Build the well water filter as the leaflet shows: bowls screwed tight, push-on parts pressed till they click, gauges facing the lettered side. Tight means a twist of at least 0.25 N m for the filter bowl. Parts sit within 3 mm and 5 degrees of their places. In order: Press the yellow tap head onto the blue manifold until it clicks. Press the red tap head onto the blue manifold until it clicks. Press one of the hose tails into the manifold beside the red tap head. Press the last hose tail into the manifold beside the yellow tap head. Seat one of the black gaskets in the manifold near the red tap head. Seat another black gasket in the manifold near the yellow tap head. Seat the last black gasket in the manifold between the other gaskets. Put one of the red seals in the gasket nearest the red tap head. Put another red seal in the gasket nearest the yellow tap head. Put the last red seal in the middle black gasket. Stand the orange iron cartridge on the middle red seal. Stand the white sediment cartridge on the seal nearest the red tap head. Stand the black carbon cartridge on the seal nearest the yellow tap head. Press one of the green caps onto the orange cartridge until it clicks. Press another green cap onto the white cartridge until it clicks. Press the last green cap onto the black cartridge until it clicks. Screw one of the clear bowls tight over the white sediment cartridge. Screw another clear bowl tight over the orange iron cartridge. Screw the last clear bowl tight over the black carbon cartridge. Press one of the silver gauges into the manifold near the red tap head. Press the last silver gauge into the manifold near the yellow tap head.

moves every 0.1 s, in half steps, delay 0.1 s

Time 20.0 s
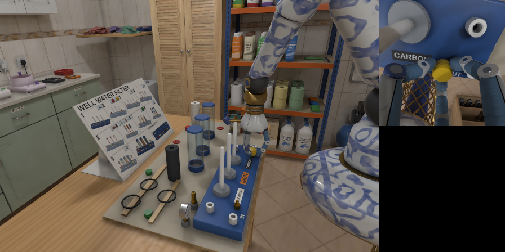C524 R550608434501600500566499575025t500481646i517511646m481510646e574480392

Rt500499500i501501500m499501500
Rt500499499i501501499m499501499
Rt500498499i502501499m499501499
Rt500492500i506503500m495503500
hold
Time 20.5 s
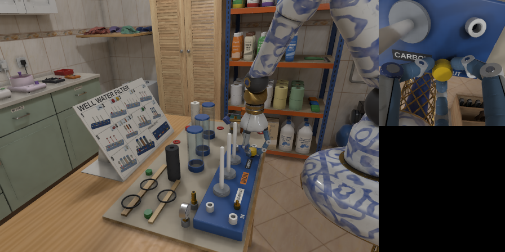C524 R550608434501600500566499575035t500475646i522514645m478513646e574480391

Ri504501501
Rm499501500
hold
hold
R500466500
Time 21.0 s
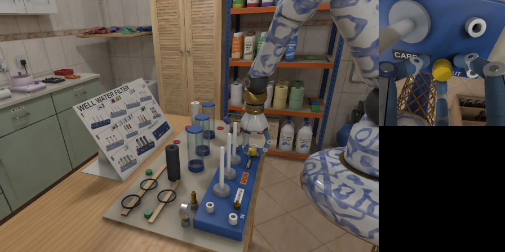C524 R550607434501600500566499575041t500472646i524514646m476514646e574480391

R500430500
R500402498
R496386501
R493386508500498498500
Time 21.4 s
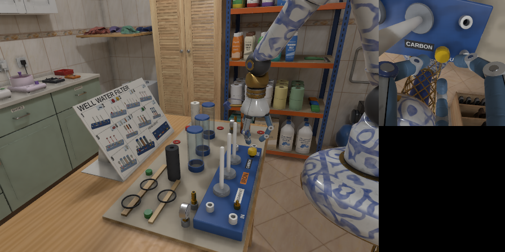C524 R550588433500600500566500575041t500472646i524514646m476514646e589472386

R491400514502492498500
R483424524504476499500
R476448532506458499500
R468468542509442496500
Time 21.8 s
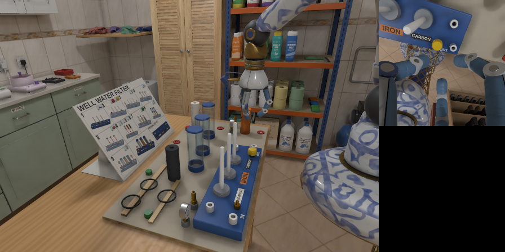C524 R547571438500600503552497586041t500472646i524514646m476514646e598469387

R465482546511432496500
R463492549511426494500
R464500551513424493500
R462504553513424493500
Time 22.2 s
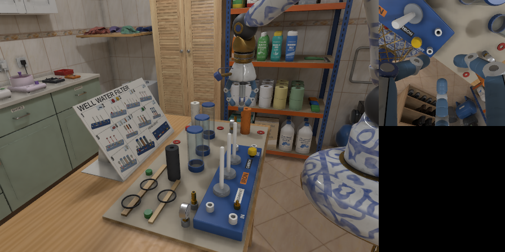C524 R539568449500599512499488599041t500472646i524514646m476514646e590472389

R462504551512424491500e457518511
R462506551514426489500e460520513
R462506551514426487500
R464504551513426485500
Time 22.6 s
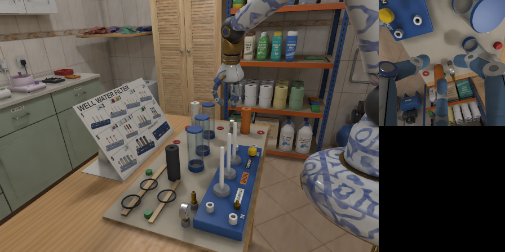C524 R531569461499598521445482581041t500472646i524514646m476514646e581476393

R464504551515426483500
R462506551515426483500
R462506551514428481500
R464504551514428479500
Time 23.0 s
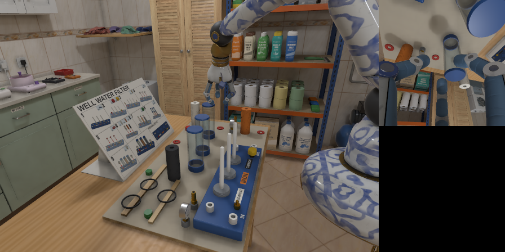C524 R521570474499595532406488531041t500472646i524514646m476514646e575481399

R464504551513428477500
R464506551515430474500
R464506551515430474500
R462506551515430472500
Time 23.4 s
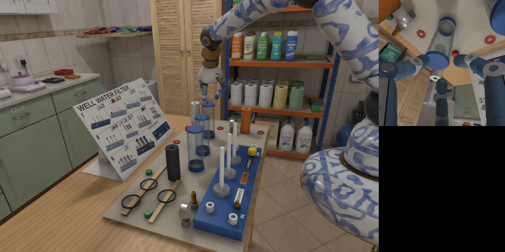C524 R514571484498592540401505484041t500472646i524514646m476514646e569486406

R462504551516432470500
R461504549516432468500
R463506549516432468500
R464506551515432466500
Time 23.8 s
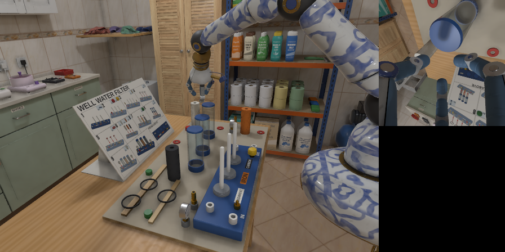C524 R505572497497587550432534435041t500472646i524514646m476514646e565493413

R464508551517434464500
R464514551516436462500
R463522549516438462500
R468530542515444464500
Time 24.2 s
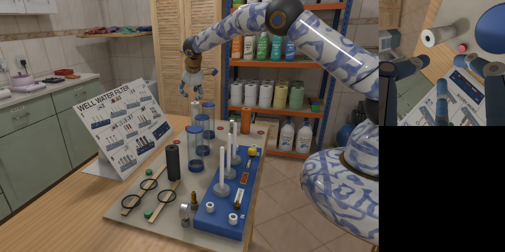C524 R498575507497582556475554420041t500472646i524514646m476514646e560503421

R475542534514454470500
R481564527510470479500
R486586519506484489500
R492604510
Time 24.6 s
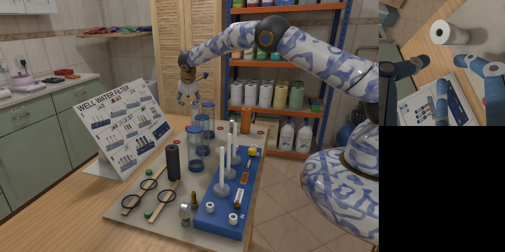C524 R493589514497579561505561421041t500472646i524514646m476514646e555515426

R497608503502498502500e473554500
R502592498
R502568498
R500536498
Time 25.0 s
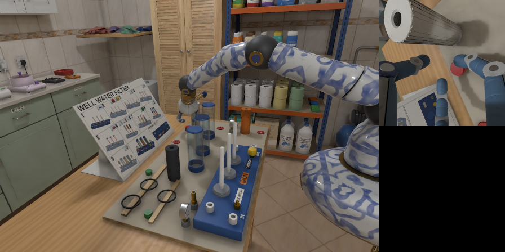C524 R493610514496579562506562421041t500472646i524514646m476514646e551526427

R500512500
hold
hold
R498512502
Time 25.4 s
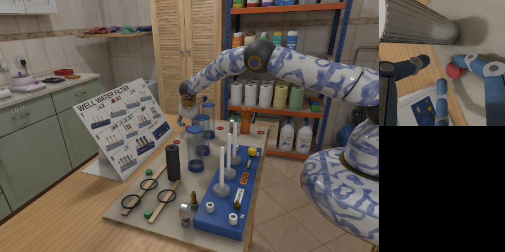C524 R493610514496579562505562422041t500472646i524514646m476514646e550526427

R495526503
R497532503
R500530500498500500500
R502520500
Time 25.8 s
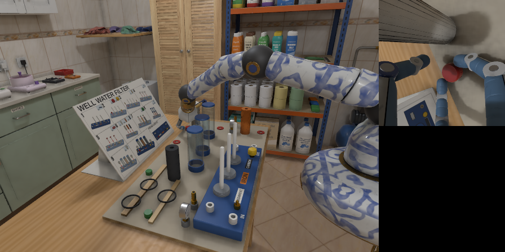C524 R492616515496579561505561421040t500472646i524514646m476514646e549532428

hold
Rm499502501
Ri501502501
Rt500502500i499501501m501501501
R498504500t500504500i497499501m503499501
R498502500
Rt500504500i496499500m504499500
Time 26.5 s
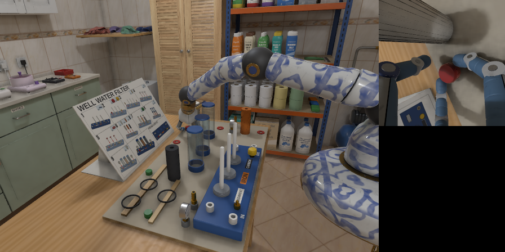C524 R492617514496579561505561421035t500475646i523512647m478512646e550532428

Rt500504500i495499500m504499500
Rt500501500i497500499m502500499
Rt500502499i493498498m506498498
Rt500502498i493497497m507497497
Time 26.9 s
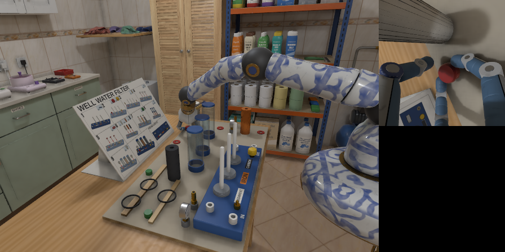C524 R492617515496579561505561421031t500478646i521511646m479511646e550532428

Rt500504498i492497497m508497497
Rt500503499
hold
Rm507498498
hold
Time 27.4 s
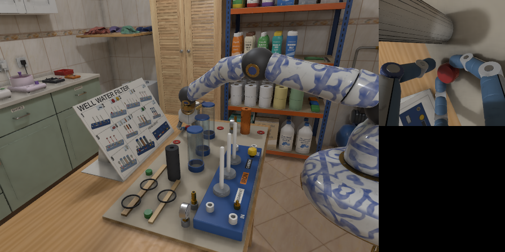C524 R492617515496579561505561421027t500481644i521509646m480509646e549532428

hold
hold
R500466500
R498430500
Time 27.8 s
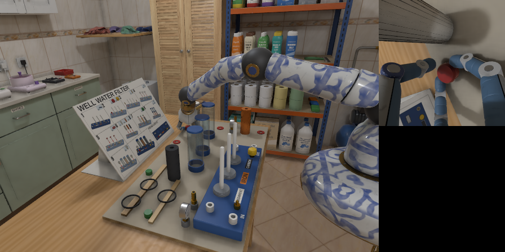C524 R492616515496579561505561421026t500482644i521509646m480509646e550530428

R500400500
R500384502
R500374500
R501376496500502498500
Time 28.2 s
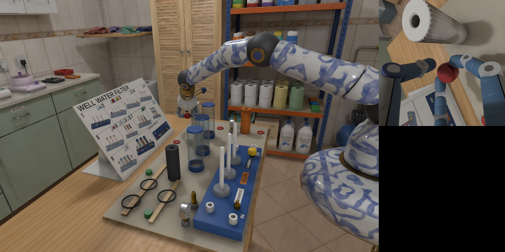C524 R492594515495579561505561421026t500482644i521509646m480509646e554517426

R503394485
R508414470500502500500
R513436448500502500500
R518452429
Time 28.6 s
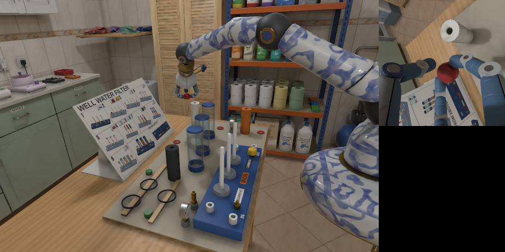C524 R494571508496579561504561421026t500482644i521509646m480509646e559504421

R523472405500502498500
R529486387500504498500
R531494379
R531496377e530448420
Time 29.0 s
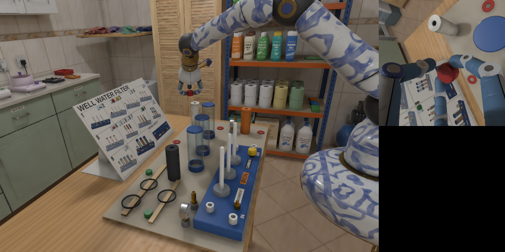C524 R499567488497579562504562421026t500482644i521509646m480509646e565489405

R531496377500504498500
R531496377
R531498379
R531498379498504498500
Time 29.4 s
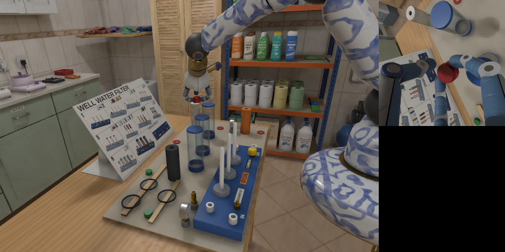C524 R505566461497578562502562422026t500482644i521509646m480509646e574480390

R531498377
R531498375
R531496377
R531496377500504498500
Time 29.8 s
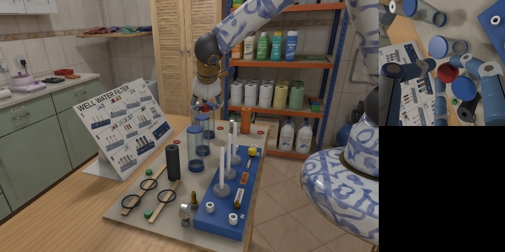C524 R512565434498579562501562421026t500482644i521509646m480509646e583475381

R531498377
R529498377
R529498379500504498500
R531500379
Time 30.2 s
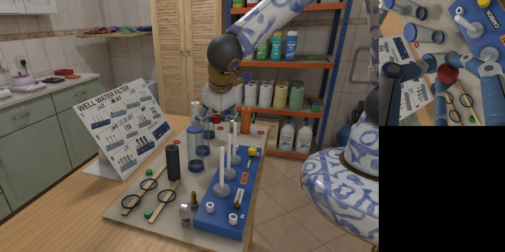C524 R519564407498579562500562421026t500482644i521509646m480509646e588473375

R529502379
R527508388
R521524408500502498500
R517542427
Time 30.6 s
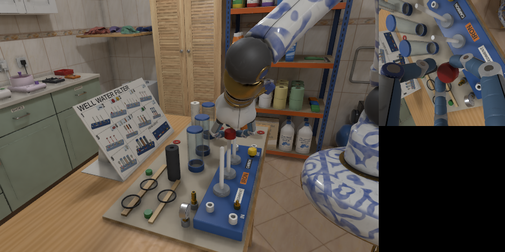C524 R525566383499579562500562421026t500482644i521509646m480509646e588474368

R512564450498502498500
R509586467
R505602485498502500500
R501608496e450542459
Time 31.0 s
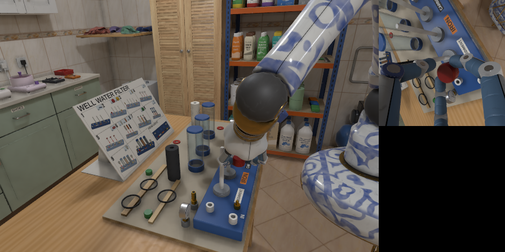C524 R527582373501579562499562421026t500482644i521509646m480509646e580481361

R500592500
R502568500498500500500
R502536502
hold
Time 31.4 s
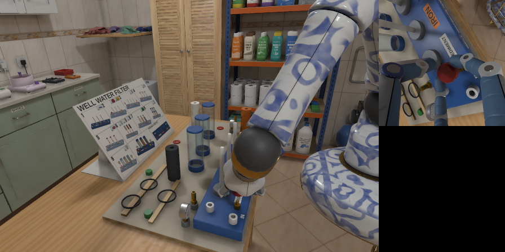C524 R527600373501579562498562421026t500482644i521509646m480509646e572488355

hold
hold
R498508498498500498500
R495518495495500497500
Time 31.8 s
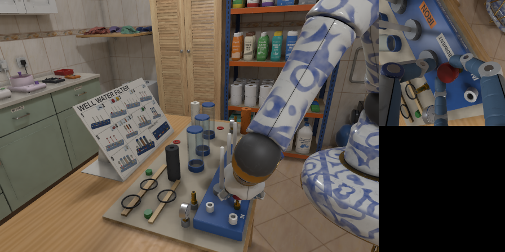C524 R527600373501579561498561421026t500482644i521509646m480509646e572488355

R497520497
R500516498
hold
hold
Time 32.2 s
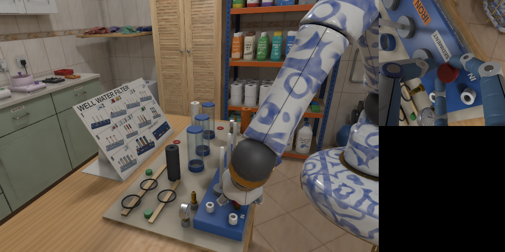C524 R527604372502580560499560420026t500482644i521509646m480509646e570490354

hold
R500502500
R500506500
Rt500497501i495500499m504500499
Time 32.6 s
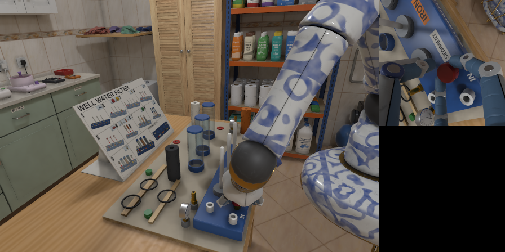C524 R527605372502580560499560420026t500482644i521509646m480509646e570490354

Rt500493502i500503500m499503500
Rt500491502i503505501m496505501
Rt500493501i504505500m496505500
Ri504504500m496505500
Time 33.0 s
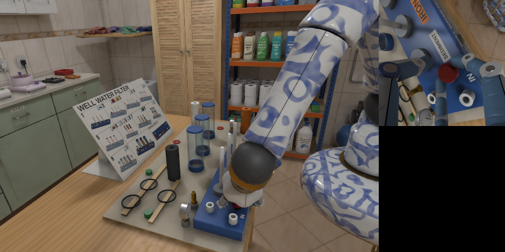C524 R527605372502580560499560420037t500473646i523513647m477513646e569490354

Ri502502500m498502500
Ri501500500
R500500500498500500500
R500498500490500500500
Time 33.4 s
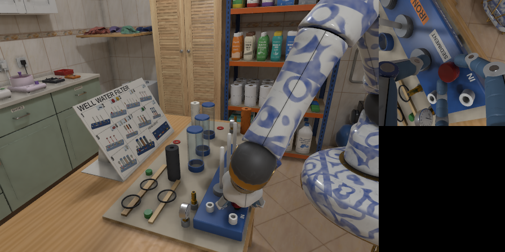C524 R527605372502581559499559419042t500472646i525514646m475515646e570490354

R500494500482500500500
R500494502476500501500
R500494502469500500500
R500492502467502501500
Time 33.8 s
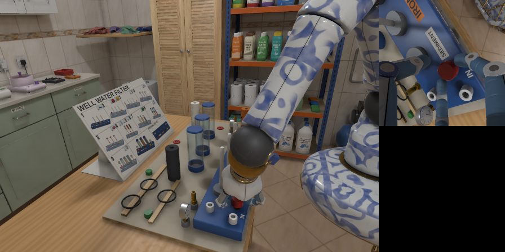C524 R527604371502590544499544410042t500472646i525514646m475515646e572485362

R500492502467502501500
R500494500467500501500
R500494500465500501500
R500494502465500501500
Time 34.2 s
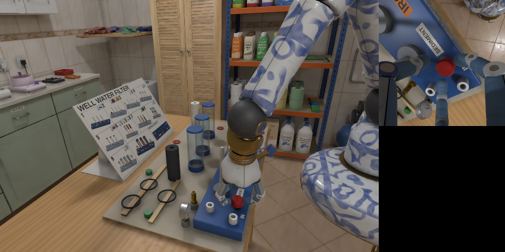C524 R527603371501598521499521402042t500472646i525514646m475515646e575480374

R500492502467500501500
R498494500473500500500
R498496502480500500500
hold
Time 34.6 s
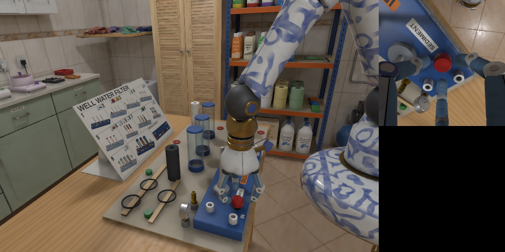C524 R526602371500600501499501400042t500472646i525514646m475515646e577478383

R502500500496500499500
hold
R500500500t500502500i498499500m502499500
Rt500507500i493496500m507496500
